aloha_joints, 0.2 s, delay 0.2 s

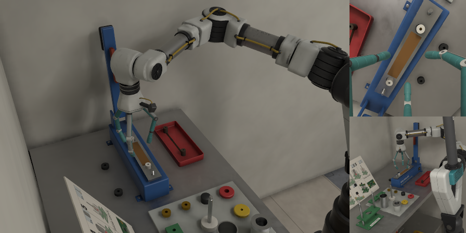R joints 115 59 -108 94 100 -88 34, 622 -391 122, 0 1 -100, 100 0 0, 79, tips 0 -46 199, 40 23 199, -40 23 200. Torso joints 268. Base. Camera 916 564 918, -34 -75 -57, -91 42 -1
[2.012, 1.026, -1.882, 1.647, 1.747, -1.528, 0.595, 0.45, 0.000, -0.046, 0.199, 0.040, 0.023, 0.199, -0.040, 0.023, 0.200, 0.268, 0.000, 0.000, 0.000]

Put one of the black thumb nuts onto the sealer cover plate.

[2.016, 1.014, -1.882, 1.630, 1.749, -1.540, 0.584, 0.44, 0.000, -0.043, 0.199, 0.037, 0.021, 0.199, -0.037, 0.021, 0.200, 0.268, 0.000, 0.000, 0.000]
